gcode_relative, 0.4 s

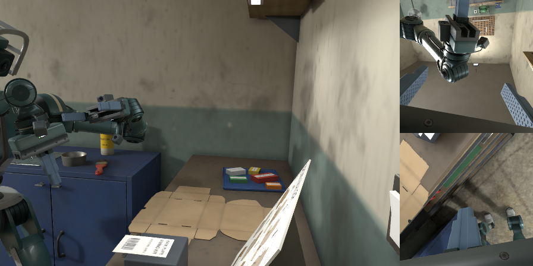R 519 -76 1092, 17 22 -96, -13 -96 -24, 0. L 492 35 1236, 17 -98 8, 94 18 30, 110. Base. Camera 1225 -537 1352, -54 82 -18, 83 56 3

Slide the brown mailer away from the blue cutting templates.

T1 G91 G1 X0.0 Y0.0 Z0.0 A0.0 B0.0 C0.0 S0.2
T2 G91 G1 X2.9 Y-20.2 Z-88.5 A44.2 B-27.0 C-28.0 S110.0
